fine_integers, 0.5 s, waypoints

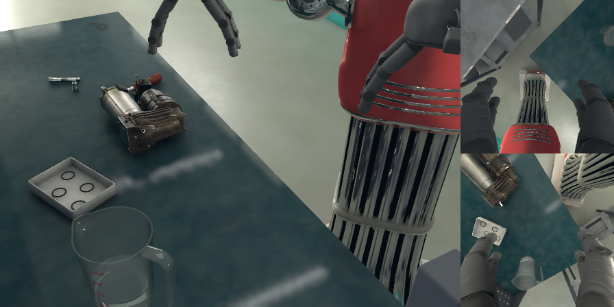R 322 -411 308, 5 5 -100, -15 99 4, 126, tips 18 -74 147, 18 74 147, -18 74 147, -18 -74 147. L 506 -24 353, 0 0 -100, 0 -100 0, 126, tips 18 74 147, 18 -74 147, -18 -74 147, -18 74 147. Camera 1117 -102 685, -77 -23 -59, -29 96 0
32152,-41081,30761,-2291,30807,700,12610,1842,-7382,14668,1842,7363,14674,-1842,7363,14674,-1842,-7363,14674,50623,-2395,35265,31413,4,-27,12610,1842,7400,14658,1842,-7403,14656,-1842,-7404,14655,-1842,7407,14654

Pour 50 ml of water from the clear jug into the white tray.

33071,-42932,30377,-7330,28466,1725,12610,1842,-7381,14669,1842,7362,14674,-1842,7362,14675,-1842,-7362,14675,50629,-2399,35272,31416,4,-13,12610,1842,7400,14658,1842,-7403,14656,-1842,-7404,14655,-1842,7407,14654
